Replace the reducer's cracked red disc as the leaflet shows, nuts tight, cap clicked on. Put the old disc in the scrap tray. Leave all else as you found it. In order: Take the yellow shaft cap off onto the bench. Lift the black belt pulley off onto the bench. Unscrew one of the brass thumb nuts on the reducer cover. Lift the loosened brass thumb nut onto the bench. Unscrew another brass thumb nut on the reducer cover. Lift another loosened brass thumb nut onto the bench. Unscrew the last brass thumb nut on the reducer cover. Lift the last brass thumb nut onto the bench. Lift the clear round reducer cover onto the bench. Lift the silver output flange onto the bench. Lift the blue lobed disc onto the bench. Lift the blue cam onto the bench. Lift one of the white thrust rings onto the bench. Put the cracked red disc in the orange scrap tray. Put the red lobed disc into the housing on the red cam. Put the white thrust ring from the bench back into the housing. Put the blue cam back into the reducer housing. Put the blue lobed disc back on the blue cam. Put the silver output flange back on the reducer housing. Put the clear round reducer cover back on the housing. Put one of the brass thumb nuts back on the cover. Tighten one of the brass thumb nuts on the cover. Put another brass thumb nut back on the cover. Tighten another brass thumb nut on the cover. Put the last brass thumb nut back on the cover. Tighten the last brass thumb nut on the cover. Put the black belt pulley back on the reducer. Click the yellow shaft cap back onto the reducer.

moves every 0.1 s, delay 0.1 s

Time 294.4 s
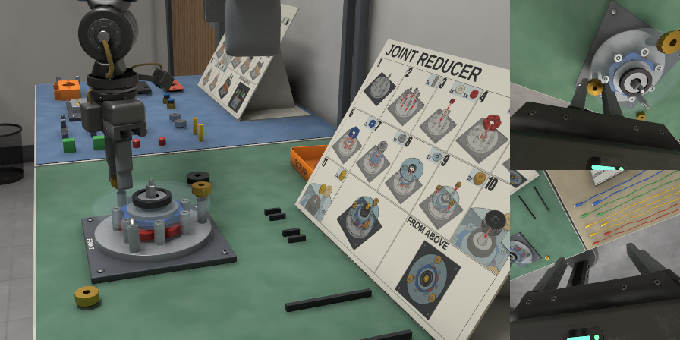C521 R497512325500600500515500401110e444443293 L450584459500600500550500413026e439485511

hold
L500500500500500500515
L500500500500500500510
hold
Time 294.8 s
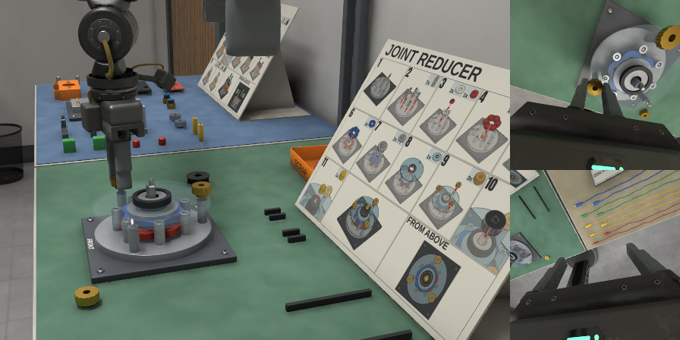C521 R497512325500600500515500401110e444443293 L450584459500600500548500412033e439485511

hold
L500500500500496500500
L500500500500477500500
L500500500500456500500
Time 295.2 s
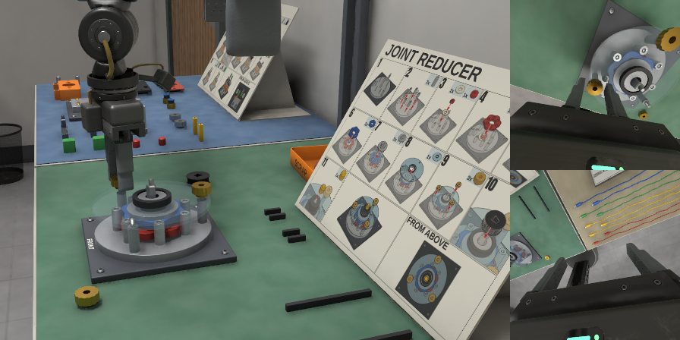C521 R497512325500600500515500401110e444443293 L450584459500600500552500415036e439485511

L500500500500444500500e500500501
L499500501500441500500
L500500500500442500500
L499500500500442500500e500502500
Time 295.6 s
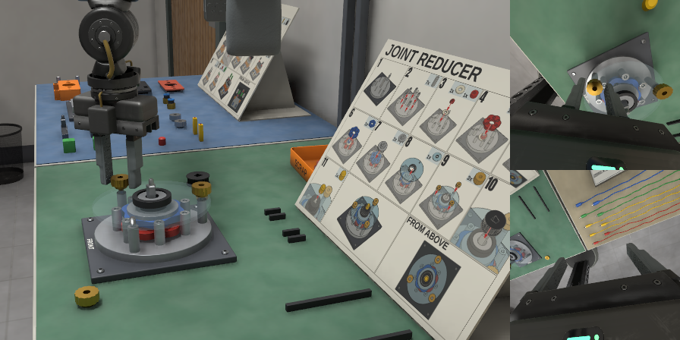C521 R497512325500600500515500401110e444443293 L450584459500600500594500466036e439485511

L500500500500442500500
L500500500500441500500
L500500500500441500500e500500500
L500499500500442500500
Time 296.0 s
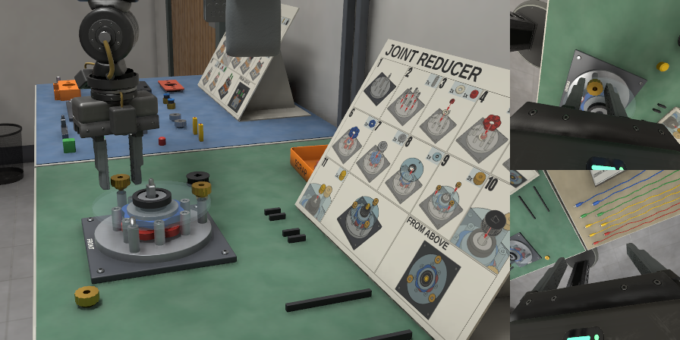C521 R497512325500600500515500401110e444443293 L450584459500600500582500557036e439487512

L500499500500443500500
L500500500500442500500
L500500500500441500500e500500500
L500500500500441500500
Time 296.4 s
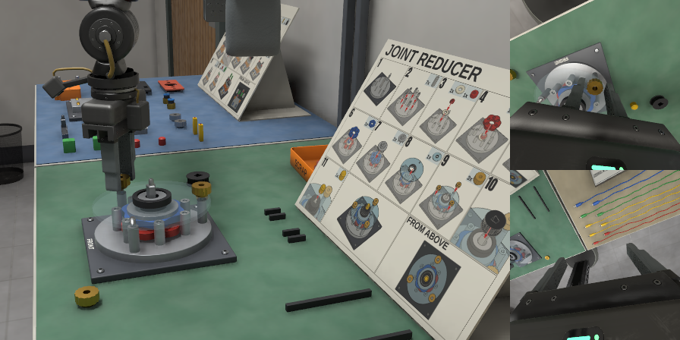C521 R497512325500600500515500401110e444443293 L450584459500600500524500597036e439487512

L500500500500442500500
L499500500500442500500
L500500500501442500500e501500500
L500500500500441500500
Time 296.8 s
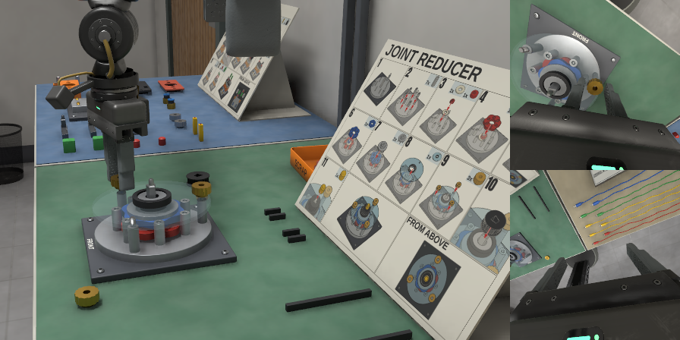C521 R497512325500600500515500401110e444443293 L450584459500600500436500577036e438488513

L500500500500441500500e500499499
L499500500500442500500
L500500500500442500500
L500500500500442500500
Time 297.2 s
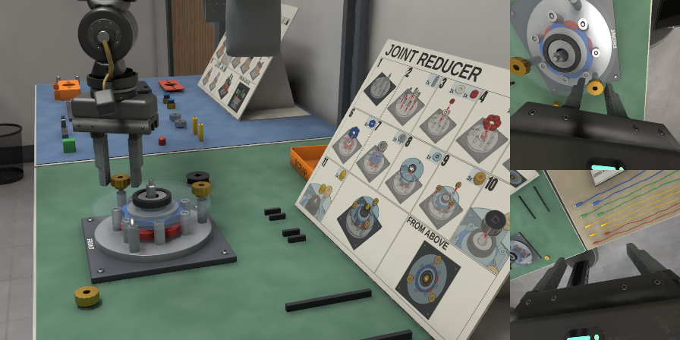C521 R497512325500600500515500401110e444443293 L450584459500600500400500503036e439488513

L500500500500442501500e500499501
L500500500500442500500
L500500500500443500500
L499500500500445500464
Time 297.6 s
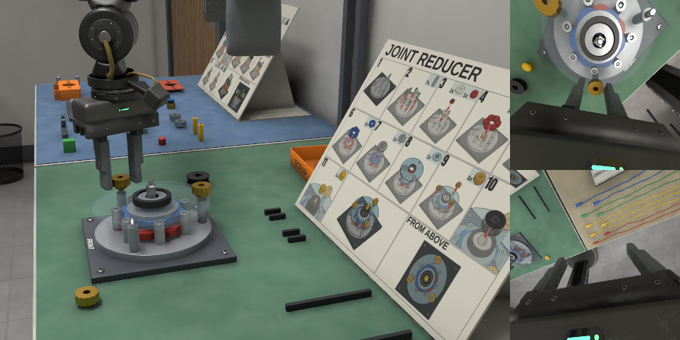C521 R497512325500600500515500401110e444443293 L450584459500600500430500428036e439489513

L500499500500465500500
L500500500500486500500
hold
L500500500500504500500e500496500
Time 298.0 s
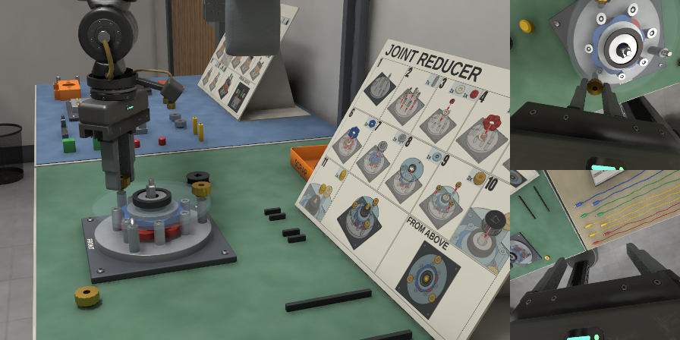C521 R497512325500600500515500401110e444443293 L450584459500600500466500406027e439490513

L500500500500524500500e500496500
L500500500500545500500
L500500500500556500500
L500500500500558500500e500497499
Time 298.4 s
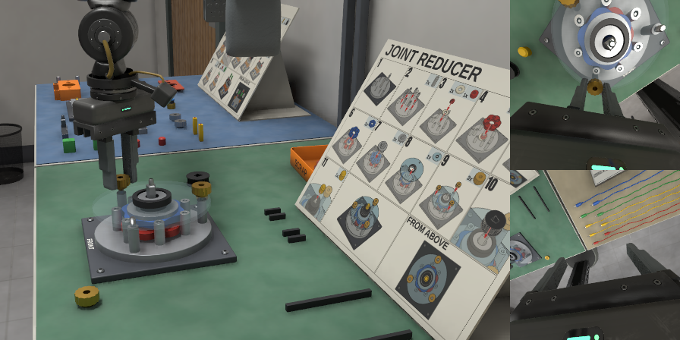C521 R497512325500600500515500401110e444443293 L450584459500600500430500428026e439489513

L500500500500558500500
L500500500500558500500
L500500500500558500500e500497500
L500500500500559500500
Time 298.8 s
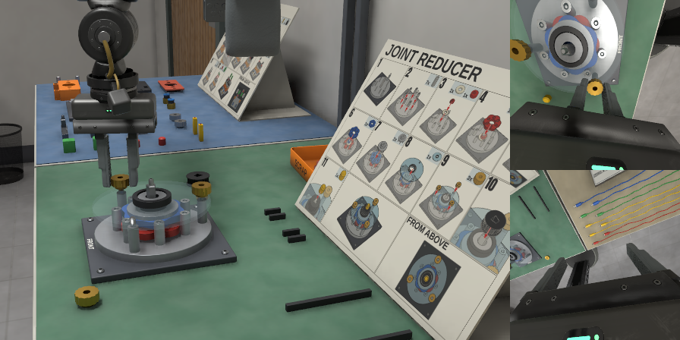C521 R497512325500600500515500401110e444443293 L450584459500600500400500503026e439489513

L500500500500559500500
L500500500500558500500
L500500500500558500500e500497499
L500500500500558500500
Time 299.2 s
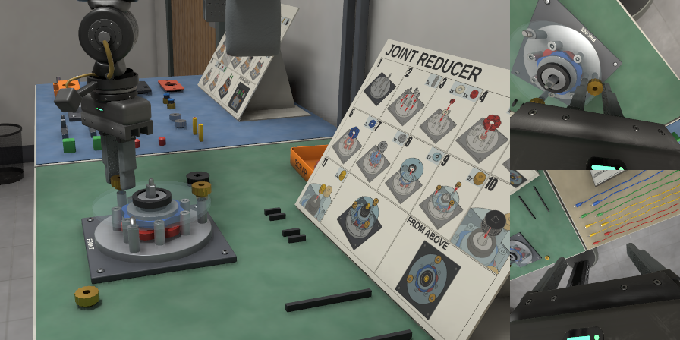C521 R497512325500600500515500401110e444443293 L450584459500600500428500570026e439488512

L500500500500558500500
L500500500500558500500e500497500
L500500500500558500500
L500500500500558500500
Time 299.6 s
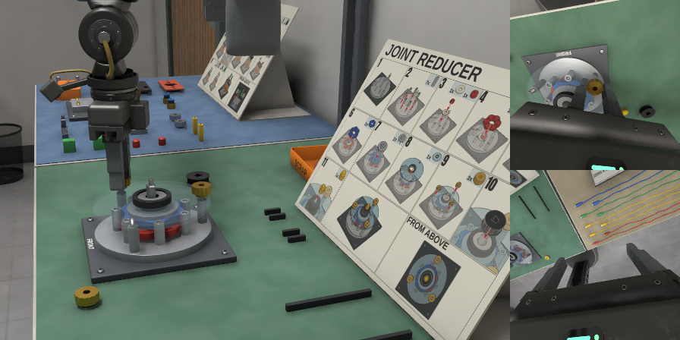C521 R497512325500600500515500401110e444443293 L450584459500600500514500599026e439487512

L500500500500559500500
L500500500500558500500e500497499
L500500500500558500500
L500500500500558500500
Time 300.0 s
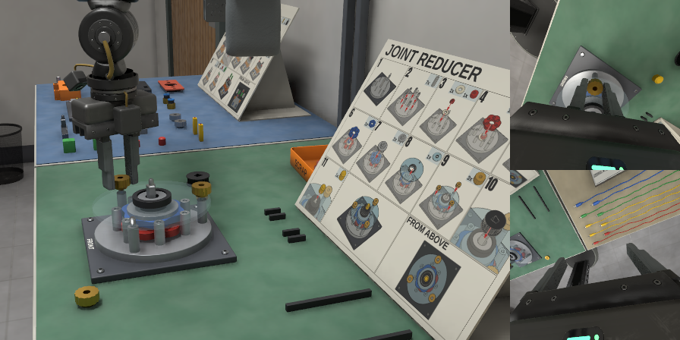C521 R497512325500600500515500401110e444443293 L450584459500600500583500556026e439487512

L500500500500558500500e500497500
L500500500500558500500
L500500500500558500500
L500500500500558500500e500498500
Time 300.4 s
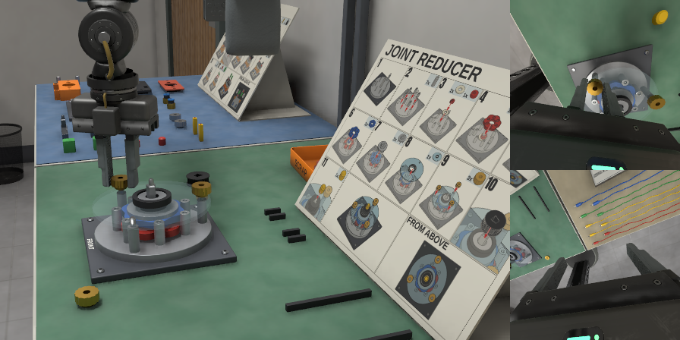C521 R497512325500600500515500401110e444443293 L450584459500600500597500476026e439486511

L500500500500558500500
L500500500500554500500
L500500500500535500500
L500500500500514500500
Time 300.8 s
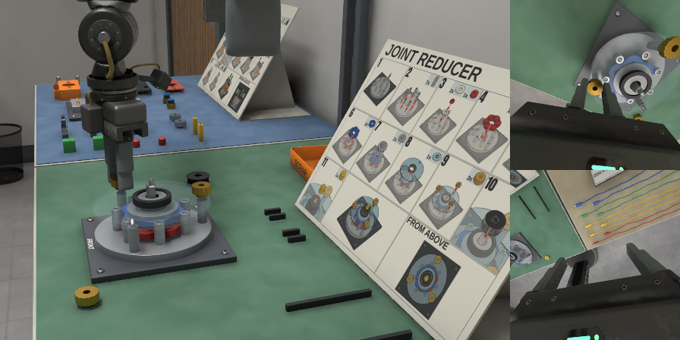C521 R497512325500600500515500401110e444443293 L450584459500600500552500415026e439485511

hold
hold
L500500500500499500515
L500500500500499500509
L500500500500500500500
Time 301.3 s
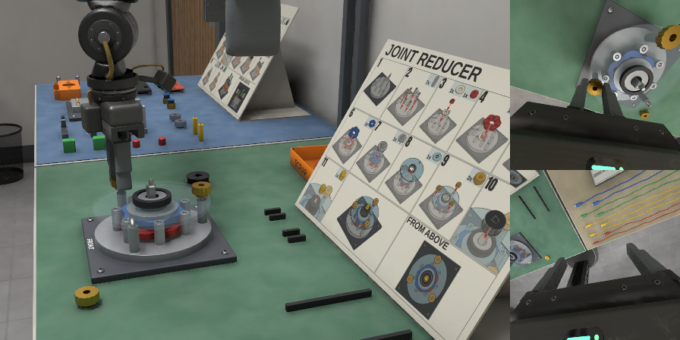C521 R497512325500600500515500401110e444443293 L450584459500600500548500412026e439485511

hold
L500500500500496500500
L500500500500478500500e500498499
L500500500500459500500
